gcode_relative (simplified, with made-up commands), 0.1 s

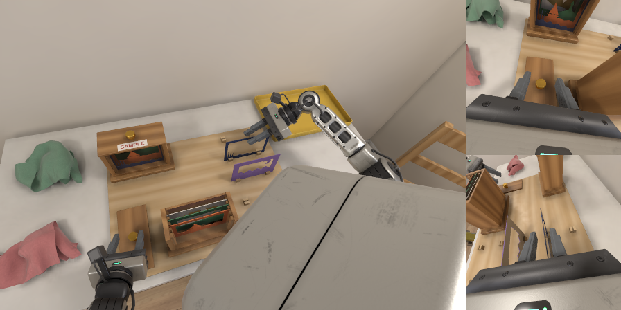R 532 -235 125, 17 81 -57, 98 -21 0, 26. L 423 203 75, 77 -28 -57, -35 -94 0, 50. Base. Camera 185 101 737, 43 -34 -84, -50 -86 10

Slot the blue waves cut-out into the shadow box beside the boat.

T1 G91 G1 X0.0 Y0.0 Z0.0 A0.0 B0.0 C0.0 S5.6
